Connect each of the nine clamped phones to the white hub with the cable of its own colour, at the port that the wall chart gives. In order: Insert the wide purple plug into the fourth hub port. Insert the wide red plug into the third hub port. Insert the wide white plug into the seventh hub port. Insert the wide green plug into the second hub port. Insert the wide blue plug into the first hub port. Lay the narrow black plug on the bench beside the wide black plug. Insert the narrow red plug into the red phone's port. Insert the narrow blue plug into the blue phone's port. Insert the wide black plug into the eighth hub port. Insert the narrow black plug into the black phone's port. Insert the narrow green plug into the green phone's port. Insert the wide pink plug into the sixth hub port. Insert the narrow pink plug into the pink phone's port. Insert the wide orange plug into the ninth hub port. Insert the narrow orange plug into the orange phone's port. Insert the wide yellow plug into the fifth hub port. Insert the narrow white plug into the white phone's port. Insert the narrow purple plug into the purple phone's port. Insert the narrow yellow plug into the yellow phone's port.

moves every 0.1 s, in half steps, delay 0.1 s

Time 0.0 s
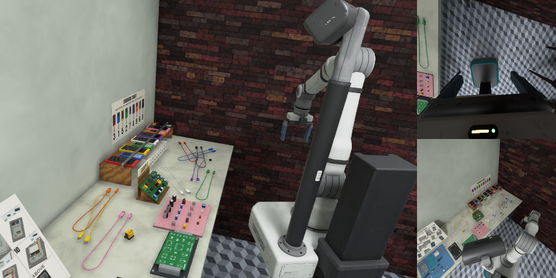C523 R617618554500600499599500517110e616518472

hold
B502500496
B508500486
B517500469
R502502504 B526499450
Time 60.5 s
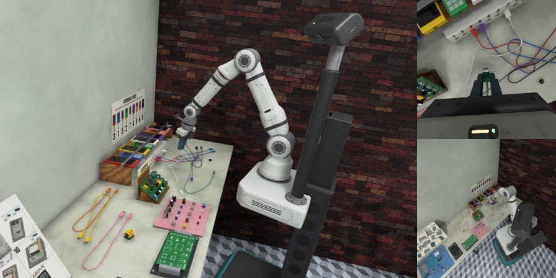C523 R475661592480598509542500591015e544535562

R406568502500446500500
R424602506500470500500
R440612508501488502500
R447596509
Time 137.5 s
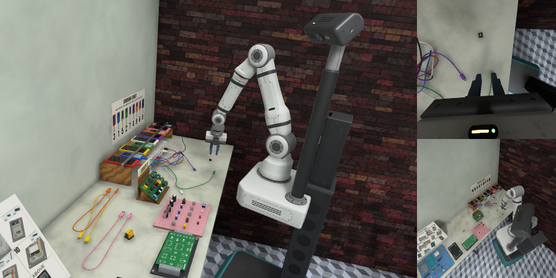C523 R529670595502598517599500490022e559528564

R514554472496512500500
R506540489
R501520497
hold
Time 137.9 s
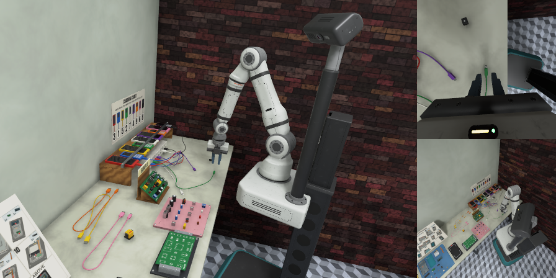C523 R531678592503599515599499485022e553532567

R500500500
hold
hold
R497516499501504502500
R497534497503508501500
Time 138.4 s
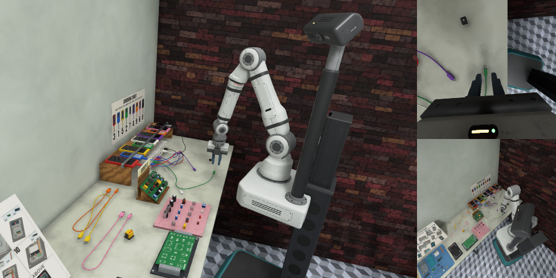C523 R531679591503599516599500484022e552532568

R496550495502508499500
R497552497500506500500
R499544498
R500532500
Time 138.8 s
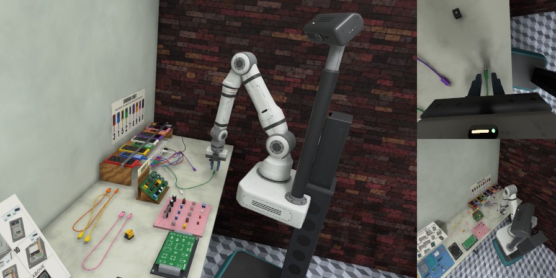C523 R530689591503599516598500479022e542540572

R497518499
R497512499
R500508500
R503508501
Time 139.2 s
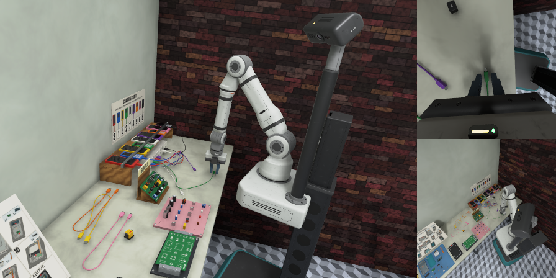C523 R530692591503599516598500479022e540543574

hold
R500504500
hold
hold
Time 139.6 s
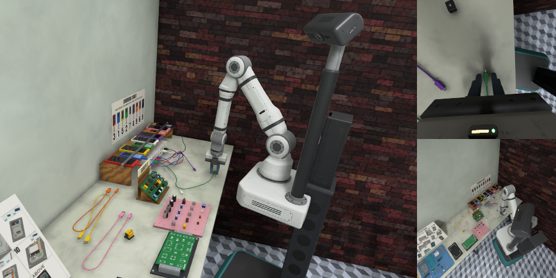C523 R530693591503599516598500479021e539543574

hold
R500504500500500500478
hold
hold
hold
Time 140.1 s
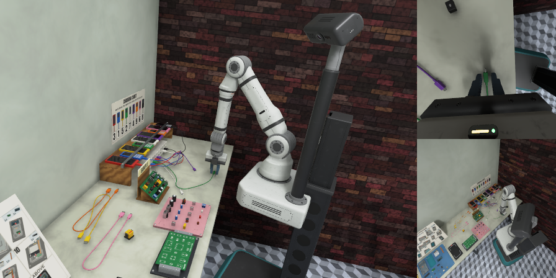C523 R531693591503599516598500479016e539543574

hold
hold
hold
hold
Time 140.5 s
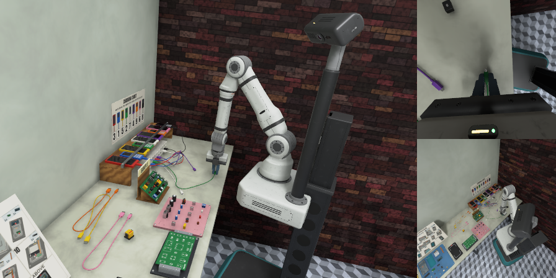C523 R532693591504599516598500479009e539543574

R488496503
R486486504
R489472505500498500500
R492460506500494500500
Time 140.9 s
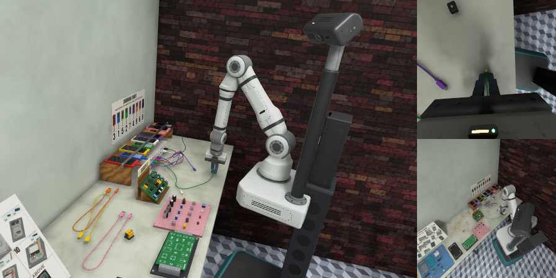C523 R530690591503599516598500480009e541541573

R488452512500486500500
R480448515502480499500
R475446519502472499500
R468444522500464500500
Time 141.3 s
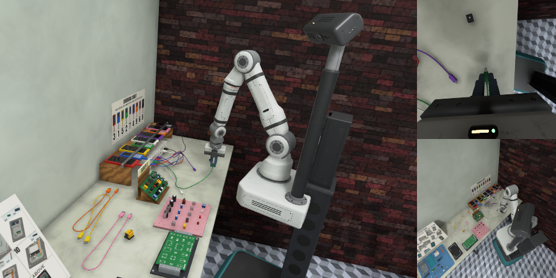C523 R526680594501598517600500492009e549534568

R460442528500456500500
R452440531500450500500
R442440533502444499500
R430438534502438499500
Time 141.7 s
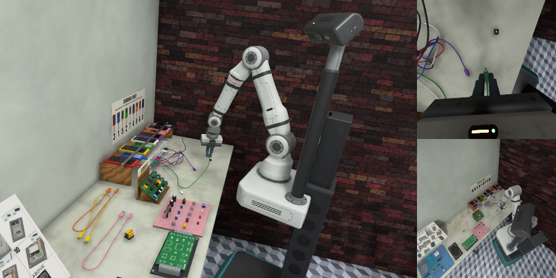C523 R517668600496599517597500525009e557529565

R408440530503430501500
R389442525501426502500
R374450516500424500500
R364458507502424499500
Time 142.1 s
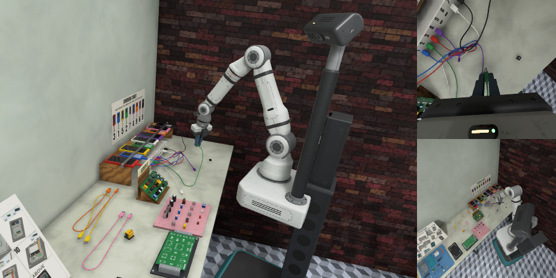C523 R496657605488598513574500568009e555530564

R358470497503426501500
R358484488501428502500
R365514478501438502500
R376542472501448502500
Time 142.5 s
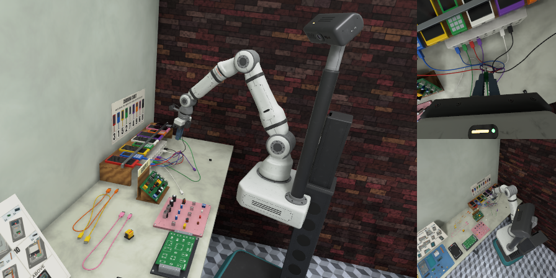C523 R468654603483598506533499594009e542538566

R399566475501466502500
R422572489499480503500
R450564499
R467546505
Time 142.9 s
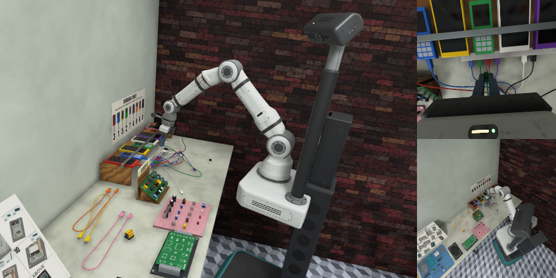C523 R451667600482598503517500599009e528551569

R486524502
R494508502
hold
hold
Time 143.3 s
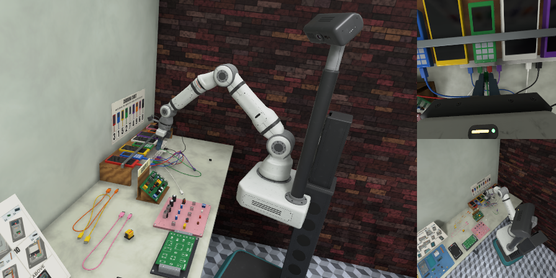C523 R449670601481598503517500599009e526553570

R502500499
R498500501
R492500501502500499500
R486500504
R486498504
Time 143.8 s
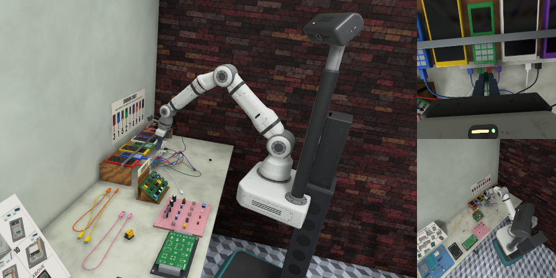C523 R448670601482598504517499599009e525554570

R486498504
R487500501
R486500502
R480498504500500500500
